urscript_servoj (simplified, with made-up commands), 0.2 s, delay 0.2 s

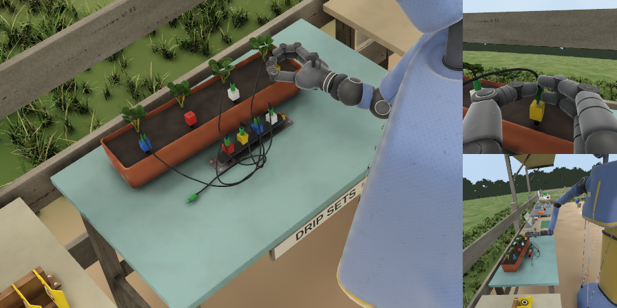R joints 34 64 -95 94 69 -18 153, 762 -553 169, 100 -7 4, -7 -100 0, 1, tips 0 -15 159, 15 5 161, -15 12 160. Torso joints 915. Base. Camera -219 844 1622, 44 -52 -73, -82 -56 -10
servoj([0.5900, 1.1238, -1.6553, 1.6346, 1.1962, -0.3129, 2.6755])
rq_move(254)
set_thumb([0.000, -0.015, 0.159])
set_index([0.015, 0.005, 0.161])
set_middle([-0.015, 0.012, 0.160])
set_torso([0.915])
set_base([0.000, 0.000, 0.0000])

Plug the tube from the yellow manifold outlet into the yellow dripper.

servoj([0.5823, 1.1183, -1.6548, 1.6299, 1.2043, -0.3101, 2.6735])
rq_move(255)
set_thumb([0.000, -0.004, 0.152])
set_index([0.015, -0.004, 0.155])
set_middle([-0.015, 0.002, 0.155])
set_base([0.000, 0.000, -0.0002])
